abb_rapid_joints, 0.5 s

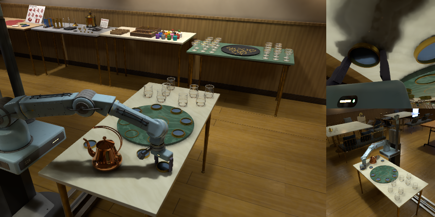R joints -16 75 1 42 -22 75 -79, 739 201 16, 0 0 -100, -96 26 0, 72. Torso joints 486. Base. Camera 1135 -688 827, -34 82 -47, 92 38 0
MoveAbsJ [-16.1,74.6,1.2,41.9,-21.9,74.9,-78.9], vmax, fine, tool0;
g_MoveTo 72.0;
Set_torso [485.6];
Set_base [0.0,0.0,0.0];

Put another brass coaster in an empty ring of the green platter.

MoveAbsJ [-16.1,74.6,1.2,41.9,-21.9,74.9,-78.8], vmax, fine, tool0;
g_MoveTo 61.4;
